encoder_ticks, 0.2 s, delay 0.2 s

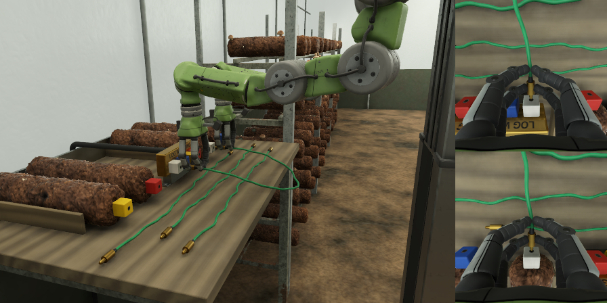R joints 1 6 48 49 132 132 39, 548 -204 58, -6 0 -100, -3 100 1, 0, tips 19 -6 146, 18 10 148, -18 12 146, -18 -11 146. L joints -15 6 61 30 138 122 60, 549 67 70, -4 1 -100, 5 100 0, 1, tips 19 6 146, 18 -10 147, -18 -12 146, -18 11 145. Torso joints 787. Base. Camera 126 979 400, 32 -91 -28, -94 -33 -3
2058,2112,2589,2602,3546,3554,2491,0,19,-6,146,18,10,148,-18,12,146,-18,-11,146,1872,2112,2746,2384,3619,3437,2734,1,19,6,146,18,-10,147,-18,-12,146,-18,11,145,787,0,0,2048

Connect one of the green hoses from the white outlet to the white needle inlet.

2058,2140,2565,2588,3558,3536,2504,0,19,36,111,18,-47,90,-18,-42,96,-18,41,96,1875,2144,2716,2373,3628,3422,2740,0,18,-34,112,18,45,92,-18,40,97,-18,-40,97,787,0,0,2048
